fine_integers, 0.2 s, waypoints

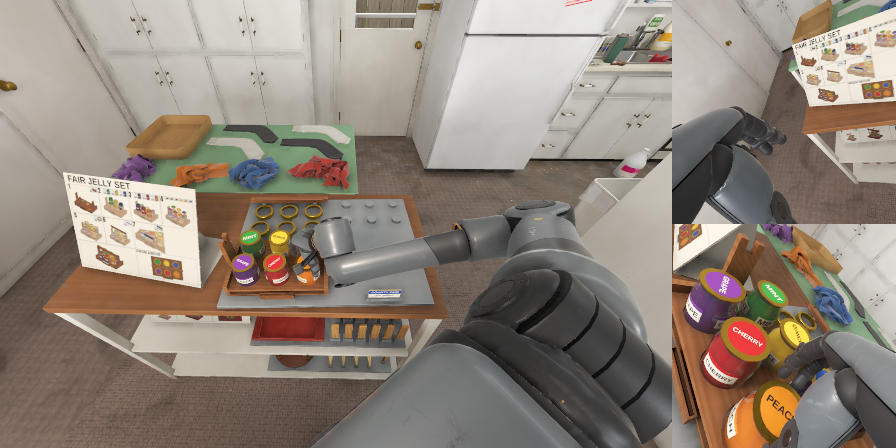R 503 -213 118, 3 0 -100, 100 5 3, 73, tips 17 2 124, 28 91 125, 6 91 125, -13 40 66. L 416 421 445, 0 0 -100, -100 0 0, 96, tips 17 13 122, 29 -106 123, 6 -107 125, -18 -107 121. Base. Head -35 46. Camera 116 -46 693, 57 -40 -72, -57 -82 0
50258,-21257,11772,21443,22627,321,7289,1672,183,12390,2761,9106,12472,560,9139,12452,-1312,4028,6615,41620,42079,44452,22210,-22214,-1,9600,1685,1265,12195,2906,-10598,12349,560,-10690,12459,-1799,-10703,12099,0,0,0,-6064,8043

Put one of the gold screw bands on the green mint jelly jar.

50268,-21253,12861,21442,22627,321,7298,1705,162,12390,2806,9124,12472,560,9161,12453,-1319,4039,6653,41632,42082,44445,22211,-22214,1,9600,1685,1263,12196,2906,-10597,12349,560,-10690,12459,-1799,-10703,12099,4,0,-4,-6048,8034
